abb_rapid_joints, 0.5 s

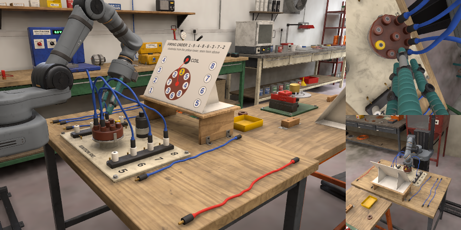R joints -12 -1 29 105 -32 96 55, 412 61 143, -53 -17 -83, -78 -29 55, 29. Torso joints 732. Base. Camera -46 -970 446, 58 76 -29, 79 -61 -1
MoveAbsJ [-11.8,-0.9,28.9,104.5,-32.2,96.0,54.9], vmax, fine, tool0;
g_MoveTo 29.5;
Set_torso [731.8];
Set_base [0.0,0.0,0.0];

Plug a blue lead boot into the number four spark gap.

MoveAbsJ [-10.9,-5.2,14.0,92.7,-39.5,116.1,37.3], vmax, fine, tool0;
g_MoveTo 36.0;
